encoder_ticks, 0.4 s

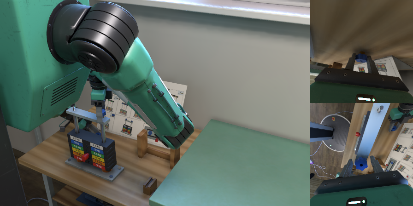R joints 33 10 -66 107 37 -106 137, 397 49 278, -1 4 -100, 88 47 1, 56. L joints 11 13 -8 59 58 -55 99, 571 225 20, 32 -56 -77, 87 50 -1, 35. Torso joints 913. Base. Camera -443 -647 920, 77 42 -48, 48 -88 -1
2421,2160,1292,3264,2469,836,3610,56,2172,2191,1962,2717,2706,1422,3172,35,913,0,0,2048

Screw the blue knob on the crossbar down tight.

2523,2183,1183,3256,2556,885,3222,56,2173,2191,1962,2714,2706,1423,3170,0,913,0,0,2048
